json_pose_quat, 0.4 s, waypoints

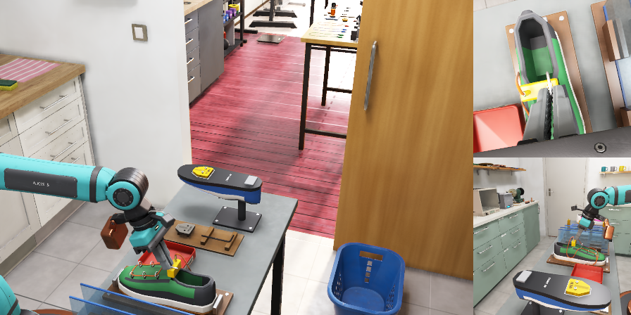R 500 186 990, 38 7 -92, 18 -98 0, 5. Camera 1139 -560 1851, -44 75 -50, 86 50 0
{"arm": {"position": [0.500, 0.186, 0.990], "rotation": [0.017, -0.976, -0.090, -0.197], "gripper": 0.005}}

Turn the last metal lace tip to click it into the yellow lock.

{"arm": {"position": [0.495, 0.172, 1.046], "rotation": [0.049, -0.974, 0.032, -0.217], "gripper": 0.000}}
